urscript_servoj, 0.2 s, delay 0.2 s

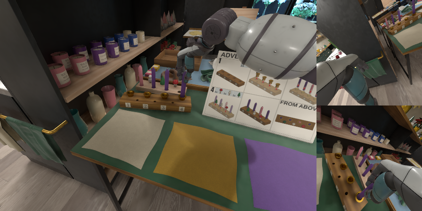R joints 124 39 -76 94 73 -69 29, 863 -72 159, 0 2 -100, 88 47 1, 12, tips 22 42 153, 30 73 154, 5 75 154. L joints -2 55 75 129 82 -94 5, 409 599 154, 0 0 -100, -100 0 0, 119, tips 21 13 152, 30 -130 154, 6 -130 154. Torso joints 283. Base. Head 4 37. Camera 264 6 446, 80 6 -60, 7 -100 0
servoj([2.1663, 0.6720, -1.3331, 1.6390, 1.2675, -1.2023, 0.5058]) # right
rq_move(230) # right
set_thumb([0.022, 0.042, 0.153]) # right
set_index([0.030, 0.073, 0.154]) # right
set_middle([0.005, 0.075, 0.154]) # right
servoj([-0.0291, 0.9603, 1.3151, 2.2534, 1.4312, -1.6396, 0.0870]) # left
rq_move(0) # left
set_thumb([0.021, 0.013, 0.152]) # left
set_index([0.030, -0.130, 0.154]) # left
set_middle([0.006, -0.130, 0.154]) # left
set_torso([0.283])
set_base([0.000, 0.000, 0.0000])
set_head([0.0692, 0.6466])

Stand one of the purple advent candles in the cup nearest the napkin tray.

servoj([2.1531, 0.6742, -1.3350, 1.6433, 1.2557, -1.1925, 0.5085]) # right
rq_move(255) # right
set_thumb([0.022, 0.052, 0.150]) # right
set_index([0.029, 0.067, 0.153]) # right
set_middle([0.006, 0.071, 0.152]) # right
set_base([0.000, 0.000, 0.0001])
set_head([0.0702, 0.6462])
